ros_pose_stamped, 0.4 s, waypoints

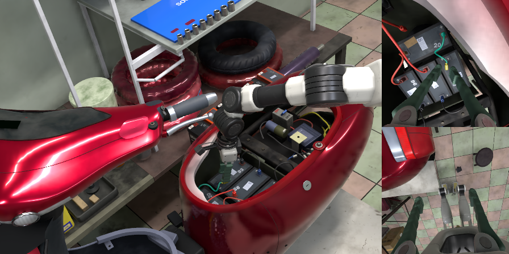R 352 42 1033, 0 0 -100, 0 -100 0, 124. L 634 725 774, 12 9 -99, 83 -56 5, 21. Camera -225 1401 2046, 60 -41 -69, -67 -73 -15
right_pose: {position: {x: 0.3523, y: 0.0415, z: 1.0326}, orientation: {x: -1.000, y: 0.000, z: 0.000, w: 0.000}}
right_gripper: {position: 0.1240}
left_pose: {position: {x: 0.6340, y: 0.7255, z: 0.7739}, orientation: {x: -0.880, y: -0.470, z: -0.074, w: 0.010}}
left_gripper: {position: 0.0214}

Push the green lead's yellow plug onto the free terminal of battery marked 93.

right_pose: {position: {x: 0.3524, y: 0.0416, z: 1.0327}, orientation: {x: -1.000, y: 0.000, z: 0.000, w: 0.000}}
left_pose: {position: {x: 0.6404, y: 0.7297, z: 0.7632}, orientation: {x: -0.875, y: -0.477, z: -0.074, w: 0.010}}
left_gripper: {position: 0.0184}
